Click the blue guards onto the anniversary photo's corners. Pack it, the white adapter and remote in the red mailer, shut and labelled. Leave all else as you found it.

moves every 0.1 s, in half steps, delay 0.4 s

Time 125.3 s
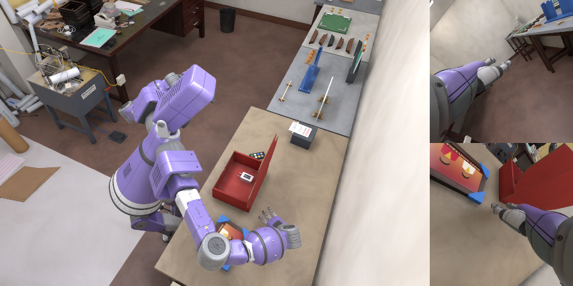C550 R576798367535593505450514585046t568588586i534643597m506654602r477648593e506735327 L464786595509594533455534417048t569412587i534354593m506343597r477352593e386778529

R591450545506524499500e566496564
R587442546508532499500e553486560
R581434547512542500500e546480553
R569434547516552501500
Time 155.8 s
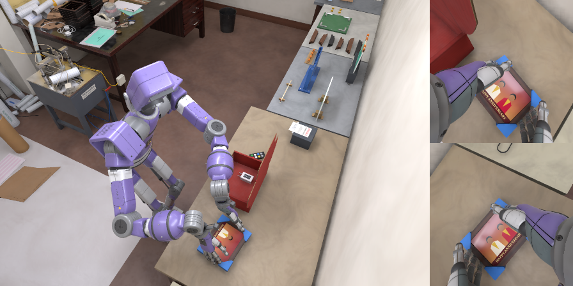C550 R509803362556567549488565425042t569587587i533637604m505653603r478643600e414779367 L514804368474567431434435461042t569412586i533363603m505348604r478357599e502751466

R506476511m501495504r502491509 L490472490m501511511r502511510
R508462511m501495504r502490510 L488460490m502512512r502512511e506478499
R508454511m501495503r502489511 L488452490m502512512r502512511
R508440513m502496503r502488512e516476489 L488438490
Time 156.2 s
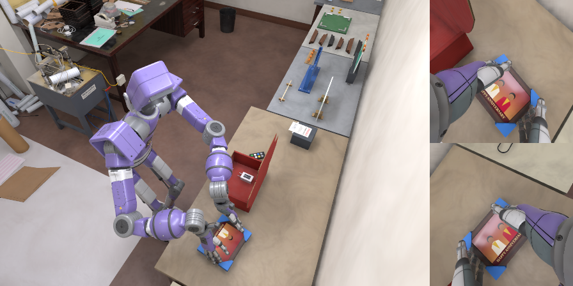C550 R510803362555568548487564424043t569587587i533637604m505653602r477643599e415779367 L514803368475568431434436461043t569412586i533363603m505347602r477355597e501750465

R506428511r503486513 L488424490m502513512r502511511e506456499
R506418511m502491507r503484515 L486418490m502514512r502512511e506444499
R508422511m502490509r503483515 L486420490m501514512r502513512e504450497
R508434513m502489510r503483515e520470488 L486432488m501515513r502515513e499464496
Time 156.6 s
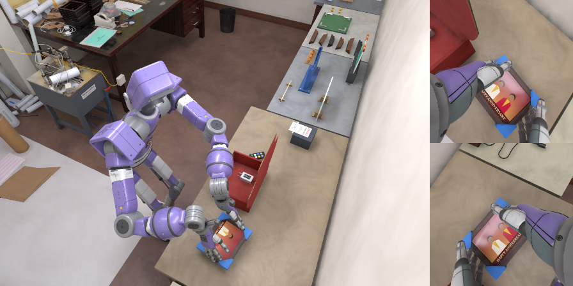C550 R510792362555568548487564424043t569587587i533637604m505654601r477645598e417775366 L514792368475568431434436460041t569412586i533363603m506349605r478358599e502745465

R508450513r504482515e510470486 L485448486
R508468513m502490510r504482515e504478489 L484468487m501515513r501515513
Rm502489511r504481516 Lr501516513
Rm502489511r504481515 Lm500516513r501516513
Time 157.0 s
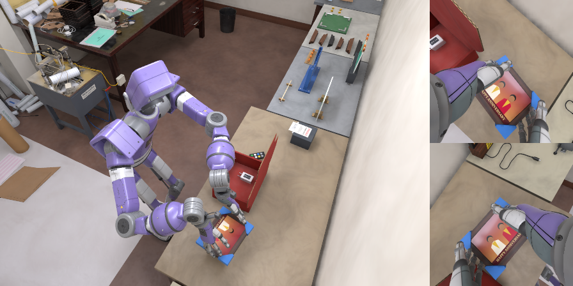C550 R510779362555569548486564424042t569587587i533637604m505652602r477643600e421768363 L515779368476569431434437460041t569412586i533363603m506350606r478359601e503735465

Rm502488511r504480516 Lr502516513
Rm502489511r504479516 Lr502517513
Rm501488512r504479516 Lm501516513
Rm501487512r504478516 Lm501517513r502517513
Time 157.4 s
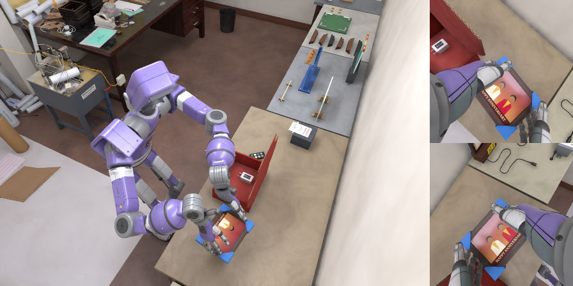C550 R509776362555569547486563424042t569587587i533637604m506651604r478642601e422765361 L515776368476569432434437460040t569412586i533363603m506351607r478360602e503733465

Rm501486512
Rm501486512r504478516 Lm502517513r503517513
Rm501486512r504478516
Rm501485512
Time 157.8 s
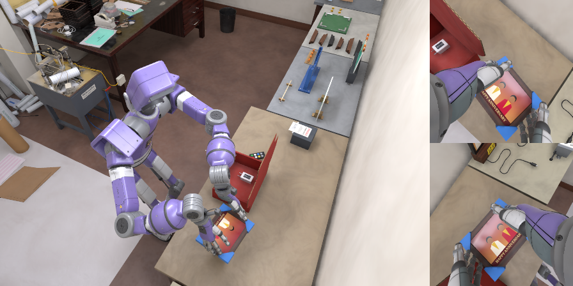C550 R509776361555569547486563424041t569587587i533637604m506650606r478640602e422765361 L515776368476569432434437459040t569412586i533363603m505352608r477361603e503733465

R504500526 L472496491
R492500538m501485512r503478516e477498494 L460496503491506506500
R477500553509498494500m501485512e462496490 L444496518r503518514
R462498565509500494500e456498491 L432496530491508506500m502517513
R458498574509500492500e452494490 L427498537m502518513
R460500576509500492500m502484513e454492492 L430498540491508508500
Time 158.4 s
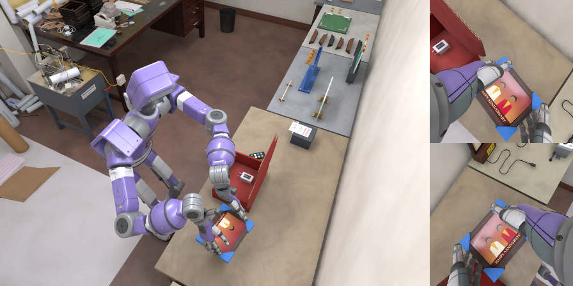C550 R508776362555569547485563424040t569587587i533637604m506649607r478639603e420764360 L514776369476570432433438459040t569412586i533363603m505352608r478360603e505733467

R467500570509500494500r504478515e469498495 L437498535491508508500r502519514
R478500561 L449498525491508508500
R492502546509498494500m502483513 L461498511m501518514
Lr502520514
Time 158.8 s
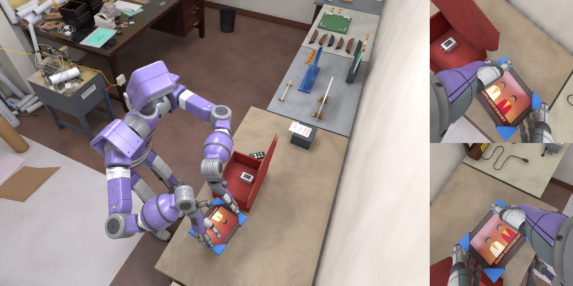C550 R499775372556569545484562424040t569587587i533637604m505648607r478639604e410761358 L505776379475570433432438461040t569412586i533363603m506352608r478360603e511733475

R510500523r504478515
Lm501519514
Lm502519514r503520515
hold
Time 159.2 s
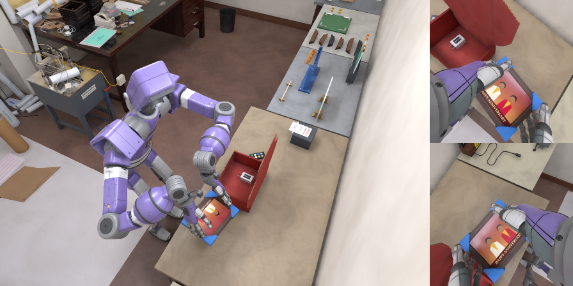C550 R493776379557570543481562424040t569587587i533637604m506648608r478639604e408761357 L499776386474570433432438462040t569412586i533363603m506352608r478360603e513734479

Lm502519514 B500501501
Rm501483513r504479515 Lr503521515 B501505504
Lm502520514 B502511508
B502518511
Lm502520514r503521515 B502524515
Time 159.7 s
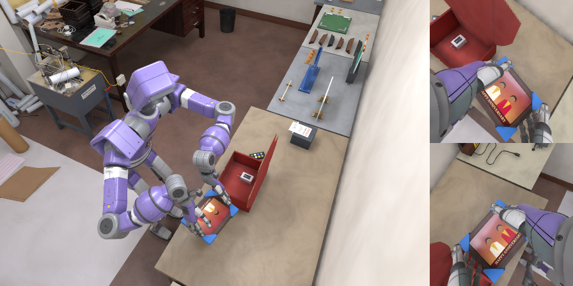C550 R493775379556570544481562424040t569587587i533637604m506648608r478638604e408761357 L499776386474570434432438462040t569412586i533363603m505352608r478360603e513734480

L482496487 B503529518
Rm502482513 Lr503521515 B504532521
Lm502519514 B504535522
Rr505478515 B504537523
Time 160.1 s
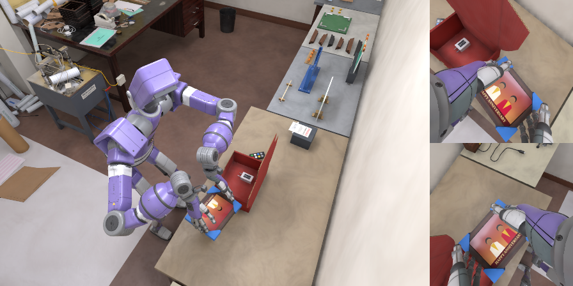C550 R499776387555570545484562423040t569587587i533637604m506648608r478639604e415761363 L505776394475570433433438460040t569412586i533363603m506353608r478361603e517734488

Rm501482514 Lm502519515 B503537524
R510500521 B503537524
Rr504479514 Lm502520515r503522515 B503536523
Lm502519514 B504533521
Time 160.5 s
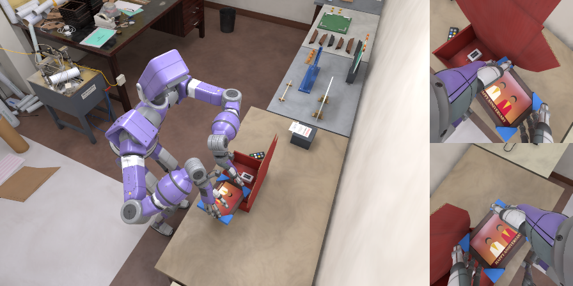C550 R514775408552570549489562422040t569587587i533637604m506648608r479639604e430761376 L520776415480570431436438455040t569412586i533363603m506352608r478361603e523734507

R512500520511496492500m501481514 B503529519
Rm501481514 Lm502519514r503521515 B503524516
R507500519 B502519512
Lm502519513 B502513508
